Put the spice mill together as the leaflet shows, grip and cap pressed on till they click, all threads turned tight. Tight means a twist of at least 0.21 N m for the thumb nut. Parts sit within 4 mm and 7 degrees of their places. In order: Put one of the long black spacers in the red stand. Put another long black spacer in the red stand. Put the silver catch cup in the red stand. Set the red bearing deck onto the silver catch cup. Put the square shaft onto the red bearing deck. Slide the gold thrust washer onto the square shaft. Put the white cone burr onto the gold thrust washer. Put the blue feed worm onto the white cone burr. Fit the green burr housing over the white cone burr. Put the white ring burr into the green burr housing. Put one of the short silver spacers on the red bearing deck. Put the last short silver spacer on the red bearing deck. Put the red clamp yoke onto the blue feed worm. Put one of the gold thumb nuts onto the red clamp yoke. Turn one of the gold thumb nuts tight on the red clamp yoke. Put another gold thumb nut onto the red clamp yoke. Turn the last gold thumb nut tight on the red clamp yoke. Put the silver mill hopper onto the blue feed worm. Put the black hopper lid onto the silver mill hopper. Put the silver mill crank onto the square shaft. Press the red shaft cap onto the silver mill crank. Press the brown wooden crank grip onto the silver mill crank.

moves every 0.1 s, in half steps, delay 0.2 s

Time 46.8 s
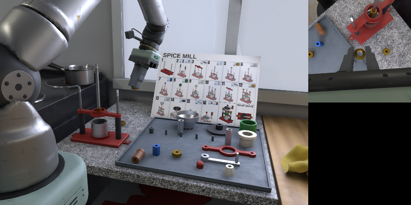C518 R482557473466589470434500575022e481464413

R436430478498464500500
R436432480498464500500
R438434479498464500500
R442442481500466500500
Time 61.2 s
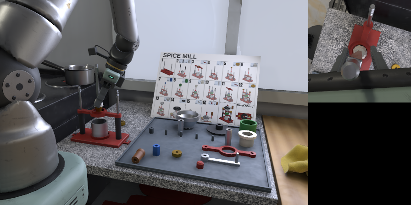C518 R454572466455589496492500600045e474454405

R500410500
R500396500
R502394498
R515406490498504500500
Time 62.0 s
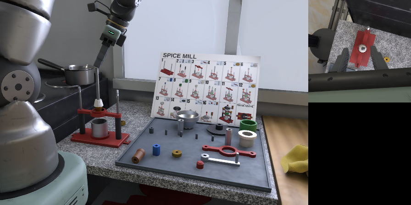C518 R459536462455589499496499600045e464440387

R566574457500514500500
R566574457500514500500
R568574457500514500500e549520502
R566574459500514500500e553524502
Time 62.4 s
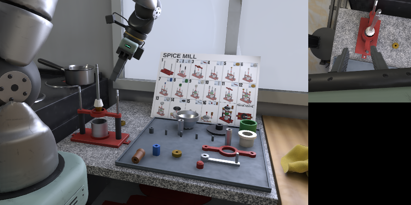C518 R472549454455589503506500600045e470442387

R566574459500516498500e553528504
R566574459500516498500
R566572457500514500500
R564570459500514500500
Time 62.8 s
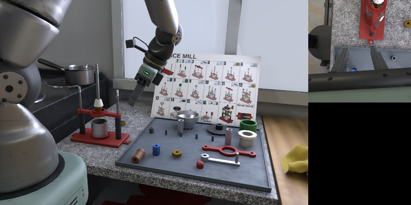C518 R487566445455589508517500599045e481447388

R557566465500514498500
R539552476
R519536489500504500500
R506518497
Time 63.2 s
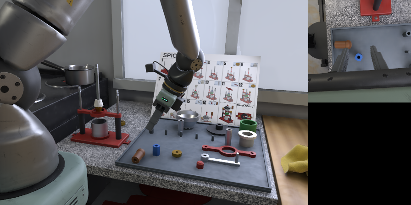C518 R502583435456589513529500596045e496457389

hold
R500500500
R500500500
R500502500
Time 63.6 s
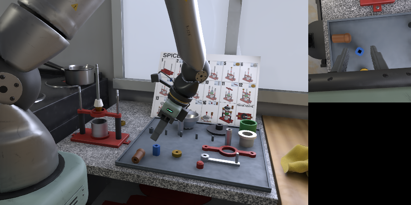C518 R503587435456589513530500596045e497459389

R498512500
R498528500
R500544500
R500552498
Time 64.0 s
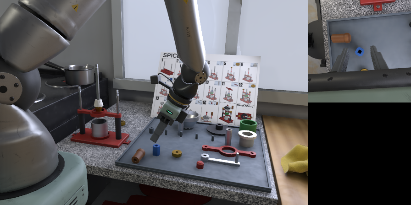C518 R503589435456589513530500595045e498459389

R500546498502500498500
R498532500
R498516500500500500500
hold
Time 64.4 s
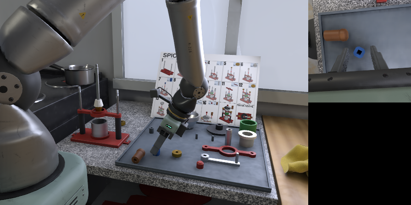C518 R503599434457589514529499596045e503466392

hold
hold
R500500500500500500460
R500500500500500500460
R500500500500500500467
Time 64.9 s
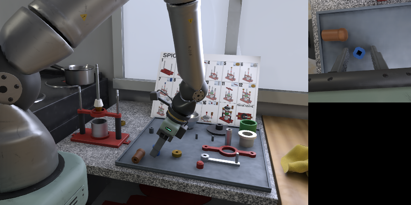C518 R503600435457589514530500596045e504467393

hold
R500490500
R500474500
R494450503500498500500
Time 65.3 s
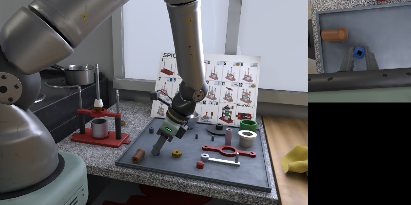C518 R503600435457589514530500596021e504467393

R487428508500496500500
R478416514500492500500
R467412521500488500500
R454418530498486500500
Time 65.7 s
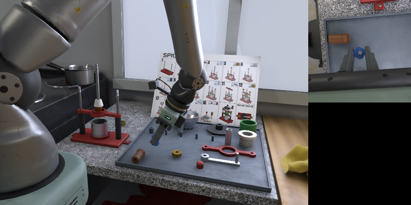C518 R502589435457589513528499596021e498460390

R444426533498484500500
R441428538500480502500
R441428538500480502500
R441430538500482500500
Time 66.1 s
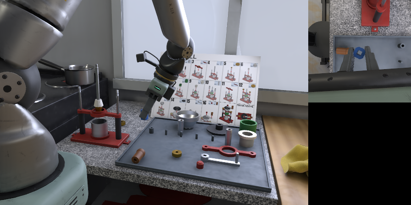C518 R492571441456590508518500598021e484449389

R439430538500480500500
R439430538500480502500e469484495
R441430540500482502500e473488496
R443432537500482500500
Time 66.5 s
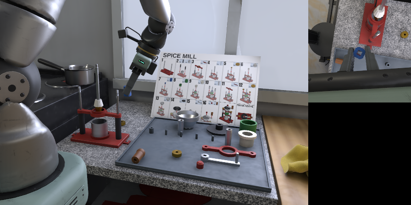C518 R479555450455589501503500600021e473444388

R439432538500480500500
R439432538498480502500
R441432538498482502500
R450456530500484500500
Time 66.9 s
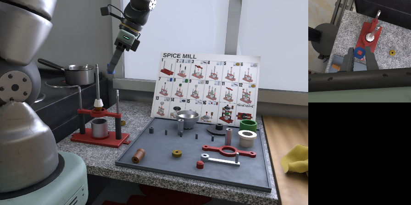C518 R465540458456589495488500599021e467441387

R467498519502490500500
R484518513500496502500
hold
R500502500
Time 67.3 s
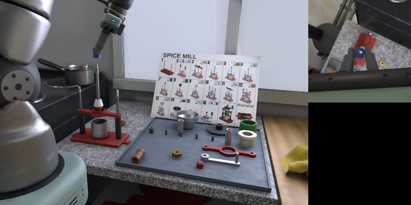C518 R455531465456589490476500597021e464441390

hold
hold
R500510500500498500500
R500520498500496500500
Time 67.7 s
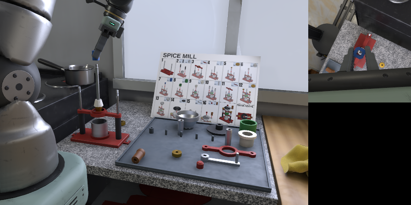C518 R454532465456589489476500597021e464442391

R502522500
R502518500
R500516500
R500518500
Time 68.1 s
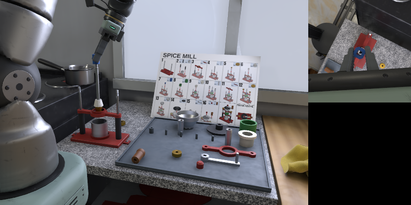C518 R454536465456589488474500597021e465443393

R500528500
R500542500
R500562500
R500580500
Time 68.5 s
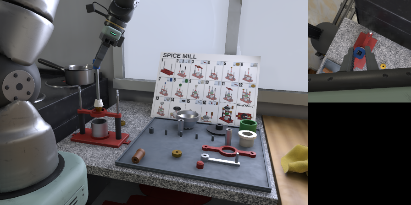C518 R454540465456589488474500597021e466444394

R500584500
R500578502
R500558500
R500536500e514514512
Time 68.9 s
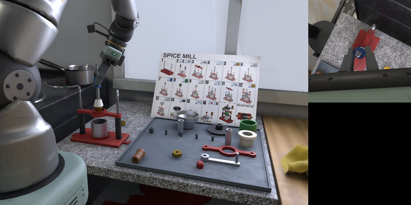C518 R454557465456589488474500597021e470449401

R500516500e511506502
hold
hold
hold
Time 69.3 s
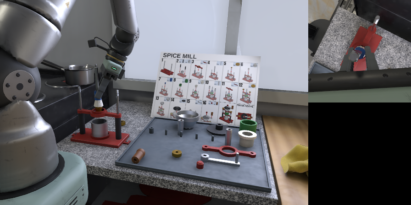C518 R454566465456589488474500597021e473453405

hold
R500502500500500500540
R500502500500500500540
R500500500500500500540
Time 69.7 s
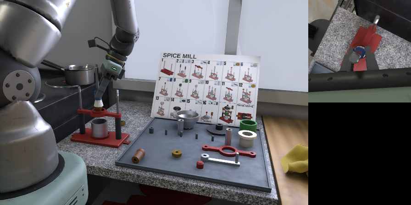C518 R454566465456589488474500597024e473453405

R500498500502500500519
hold
hold
hold
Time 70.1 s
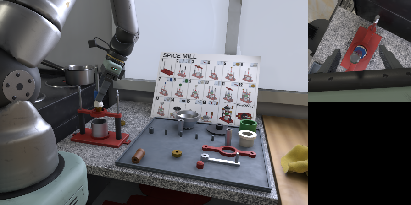C518 R454566465456589489474499597080e473453405

R500488500
R500472500
R510452500500504500500
R525436502500510500500
R549452502498520500500
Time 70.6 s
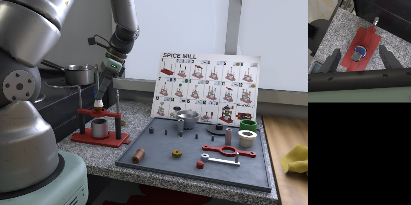C518 R454563465456589489474499597080e472452403

R570488505498530500500
R582512507500534500500
R586518507500536500500
R584518505500536500500
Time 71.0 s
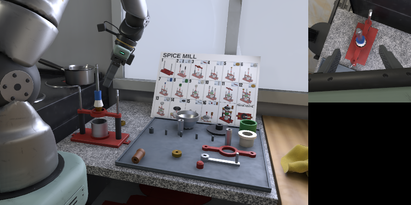C518 R464554466455589495489500599080e473449398

R584520505500534500500
R586520507500534500500
R586520507500536500500
R586518507500536500500
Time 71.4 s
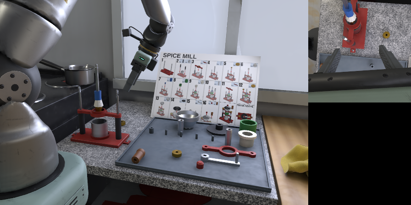C518 R483558467455589507516500599080e479451397

R584518505500534500500
R584518507500534498500e534520495
R586518505500536498500
R586518505502536500500
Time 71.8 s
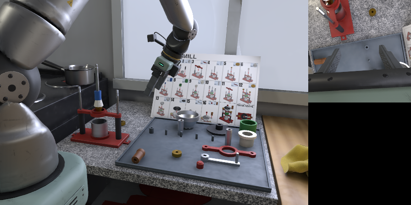C518 R504562469459589520545500589080e489457397

R586520507502534500500
R586518507500534500500
R588518504500536500500
R588518504500536500500
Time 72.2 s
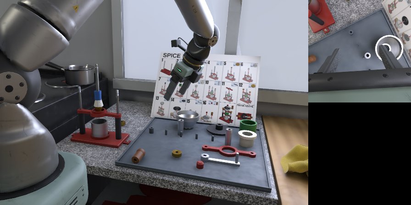C518 R521566470465589530565500576080e494461397

R588518504500534498500
R588520504500534498500
R585520503500536500500
R587518502500536500500
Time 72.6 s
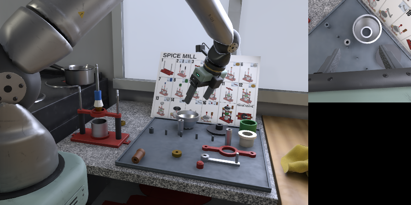C518 R541570471474589537583500556080e500468399

R588518504502536498500
R588520504502536498500
R588518504500534500500
R587518502500534500500
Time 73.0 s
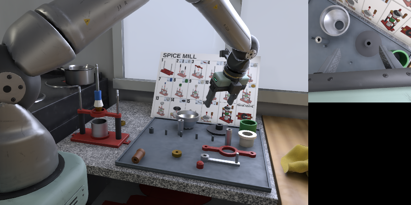C518 R560574472486589543595500531080e506477401

R585518503500534498500
R567522502500528498500
R543526501502518500500
R524520500502510500500
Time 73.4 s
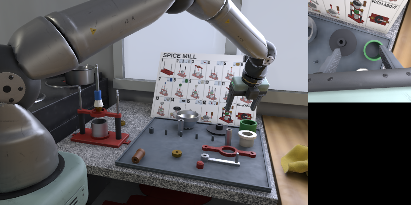C518 R580578473497589545600500505080e512488403

hold
hold
hold
R502514502
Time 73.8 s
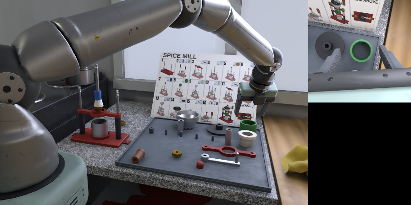C518 R586582473501589546600501496080e514494404

R502528502500500498500
R502546502
R502554502
R502548502
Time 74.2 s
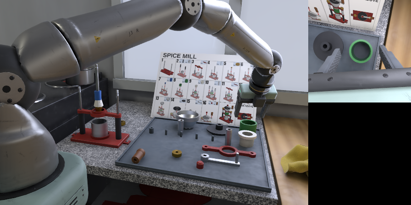C518 R587585473502589546600500496080e514496404

R502530500
R500514500
R500506500
hold
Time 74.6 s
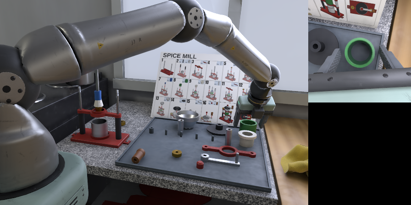C518 R587595474502589546600500496080e516503405

hold
R500500500500500500460
R500498500500500500460
R500500500500500500460
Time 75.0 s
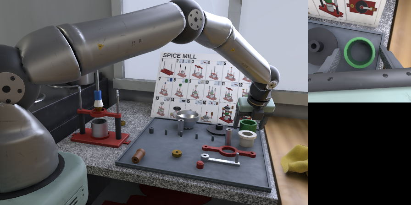C518 R587596474502589546600500496080e516503405

R500500500500500500490
R498496500500500500490
R492482499500500500490
R482466499500496500500
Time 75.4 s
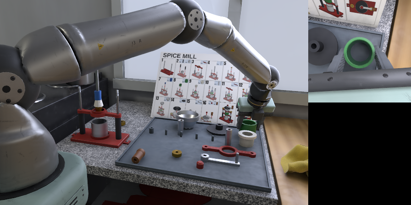C518 R587596474502589546600500496056e516503405

R451454498500492500500
R422452496500486500500
R406448497500484500500
R404450497498484502500
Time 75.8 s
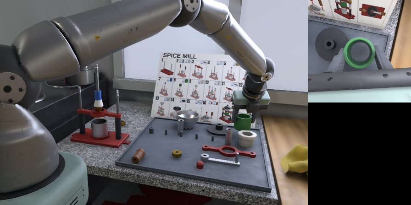C518 R579588473500589546600499500056e513494404

R402448497498482502500
R404448495498482500500
R402448495500484500500
R402450497500484502500e454436475
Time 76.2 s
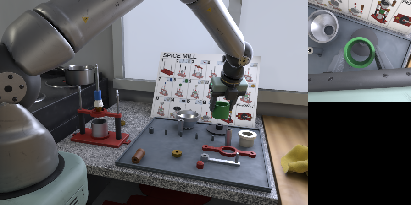C518 R558577472495589545599499513056e504474402

R404450495498482502500e454442475
R406450495498482500500
R404448497500482500500
R404448497500484502500
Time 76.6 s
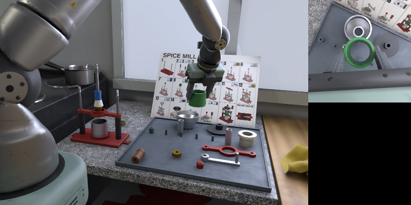C518 R536565471489589544597499526056e493459396

R404450495498484502500
R402450495498482500500
R404448495500482500500
R406448495500484502500
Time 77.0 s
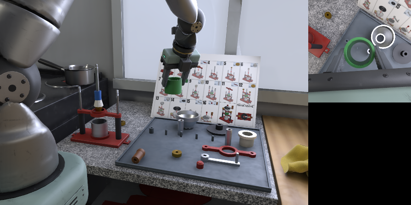C518 R515554470483589542593500538056e480448391

R404450495500484502500
R404450497500484500500
R404448497498484500500
R406450495498482500500
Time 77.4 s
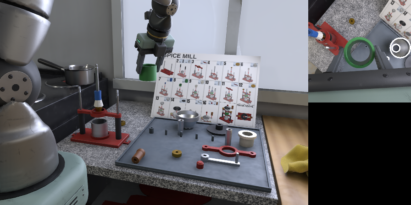C518 R491541468478589540586499550056e464438382

R406450495500482500500
R404448495500484502500
R404450495500484502500
R410460494500484500500
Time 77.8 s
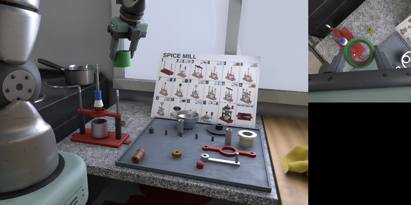C518 R472531467473589537580499560056e456435376

R435490496500488500500
R463520498
R486522500500498502500
hold
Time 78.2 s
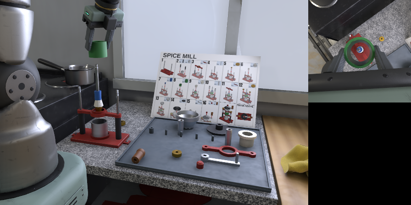C518 R455526466470589534574499567056e448432370

hold
hold
hold
R500516500
R500538500498500500500
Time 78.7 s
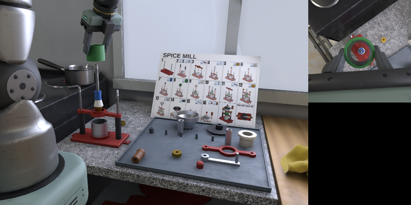C518 R454528466469589534573500568056e449433371

R498560502
R498574500
R500580500
R502582500
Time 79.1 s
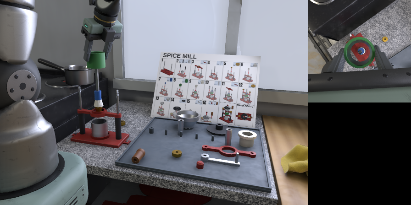C518 R454536466469589533573501568056e451434375

R500582500e539522544
R500582500
R502576498
R500568500
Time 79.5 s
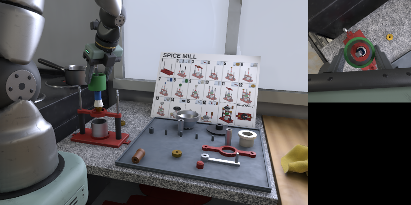C518 R454554466469589533573501568056e458438385

R500548500
R500528500
R500518498
R500514500
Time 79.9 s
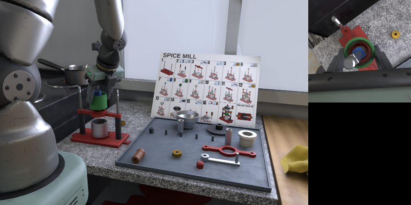C518 R454569466469589533573501568056e466444394

R500508500
hold
hold
hold
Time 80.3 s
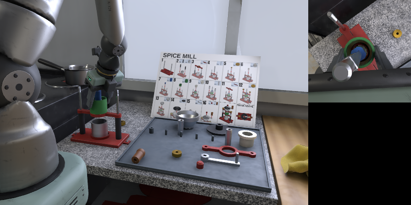C518 R454572466469589533573500568056e468446396

hold
hold
R500500500500500500521
hold
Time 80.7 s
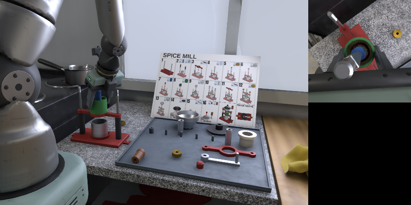C518 R454572466469589533573500568056e468446395

hold
hold
hold
R500486500
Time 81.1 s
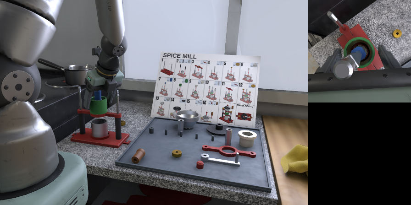C518 R454572466469589533573500568077e468446395

R500468500
R504442499
R514420498
R542426495
